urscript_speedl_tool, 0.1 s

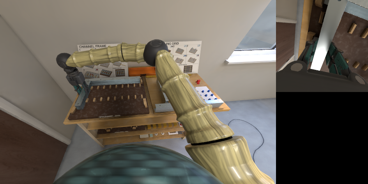R -398 477 472, -2 100 -1, 100 2 9, 34. Base. Head 0 46. Camera 553, 0 72 70, 100 0 0

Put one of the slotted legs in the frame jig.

speedl(in_tool([0.035, -0.003, 0.001, 0.00, 0.00, 0.00]), a=5)
rq_move(255)
set_base([0.000, 0.000, 0.00])
set_head([0.00, 0.00])
